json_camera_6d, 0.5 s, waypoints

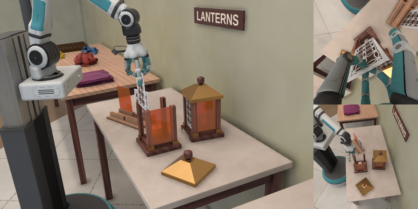R -73 -125 1376, 15 91 39, 93 -27 27, 1, tips 0 -9 134, 89 -29 145, 6 6 132, -5 6 133, -89 -29 145. Base. Camera 730, -7 -93 -36
{"arm": {"position": [-0.073, -0.125, 1.376], "rotation": [-0.347, -0.320, 0.882, 0.925, -0.271, 0.265], "gripper": 0.001, "thumb": [0.000, -0.009, 0.134], "index": [0.089, -0.029, 0.145], "middle": [0.006, 0.006, 0.132], "ring": [-0.005, 0.006, 0.133], "little": [-0.089, -0.029, 0.145]}, "base": [0.000, 0.000, 0.000]}

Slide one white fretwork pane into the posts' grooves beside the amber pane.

{"arm": {"position": [-0.065, -0.029, 1.414], "rotation": [-0.338, -0.317, 0.886, 0.930, -0.260, 0.262], "gripper": 0.000, "thumb": [0.000, 0.005, 0.123], "index": [0.089, -0.029, 0.145], "middle": [-0.001, -0.007, 0.122], "ring": [0.003, -0.004, 0.121], "little": [-0.089, -0.029, 0.145]}, "base": [0.000, 0.000, 0.000]}
